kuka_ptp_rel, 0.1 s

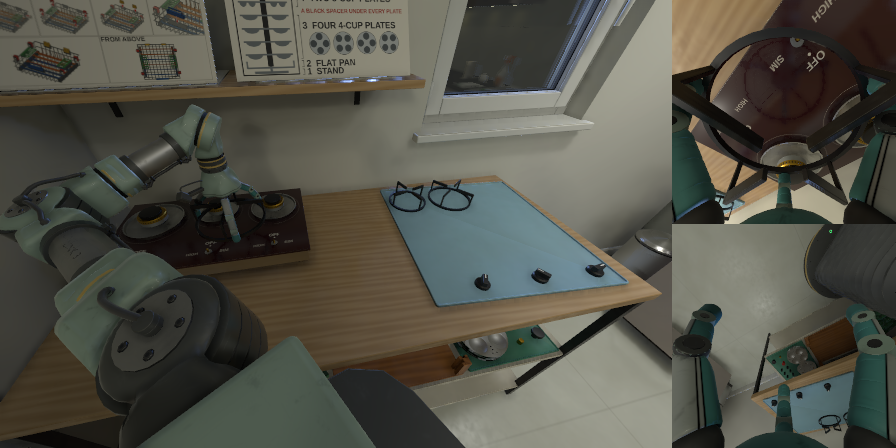R joints 122 65 -88 120 -115 140 97, 343 -317 304, 0 0 -100, 0 100 0, 142, tips 0 -82 147, 71 41 147, -71 41 147. L joints 103 113 -89 102 -140 131 77, 187 648 141, 0 0 -100, -71 70 0, 142, tips 0 95 137, 81 -47 138, -82 -46 138. Torso joints 374. Base. Head 50 40. Camera 74 70 558, 49 59 -65, 77 -64 0

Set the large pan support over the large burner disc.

R: PTP_REL {A1 -0.01, A2 0.07, A3 -0.07, A4 -0.08, A5 -0.06, A6 -0.02, A7 -0.15}
L: PTP_REL {A1 -0.02, A2 -0.03, A3 0.05, A4 0.12, A5 -0.04, A6 0.08, A7 0.09}
SET_base({forward -18.5, left 10.1, turn_left 0.58})
